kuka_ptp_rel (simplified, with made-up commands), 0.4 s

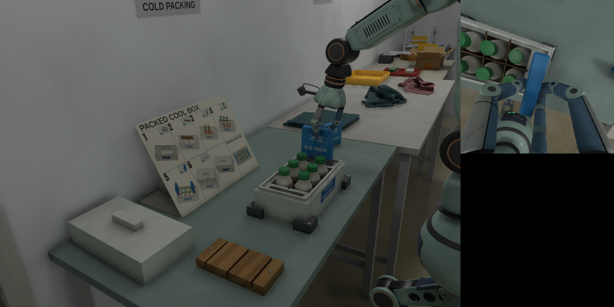R joints 7 -11 123 6 46 92, 360 -28 184, 20 3 -98, -20 -98 -7, 15, tips 0 -26 147, 10 6 142, -2 8 146. Torso joints 147. Base. Camera -36 1012 566, 55 -75 -38, -82 -57 -6

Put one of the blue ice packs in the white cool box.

PTP_REL {A1 -0.32, A2 -0.36, A3 0.38, A4 -0.69, A5 -0.17, A6 2.26}
GRIP(0.2)
SET_index({index_x 0.9, index_y -1.0, index_z 0.9})
SET_middle({middle_x -1.1, middle_y -1.0, middle_z 1.0})
